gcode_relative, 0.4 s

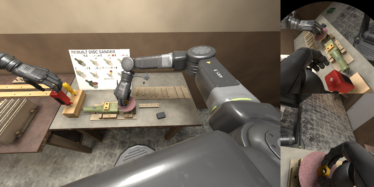R 388 -34 130, 0 -1 -100, -71 70 0, 22, tips 14 26 124, 24 64 125, 6 64 125, -10 40 65, -21 39 59. L 494 319 252, 0 0 -100, 35 94 0, 62, tips 15 -8 124, 21 -85 125, 4 -86 125, -12 -86 122, -28 -88 109. Base. Head -17 53. Camera 66 -20 641, 56 -18 -81, -30 -95 0

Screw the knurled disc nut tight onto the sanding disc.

T1 G91 G1 X0.5 Y0.0 Z0.0 A0.1 B-0.2 C-35.8 S6.5
T1 M100 (thumb) 0.7 3.3 -1.5
T1 M100 (index) -0.8 -3.3 -1.0
T1 M100 (middle) -0.4 -3.6 -1.2
T1 M100 (ring) 0.2 -0.1 -2.8
T1 M100 (little) 0.3 0.7 -2.5
T2 G91 G1 X-0.2 Y-0.2 Z0.1 A0.0 B0.0 C0.0 S62.3
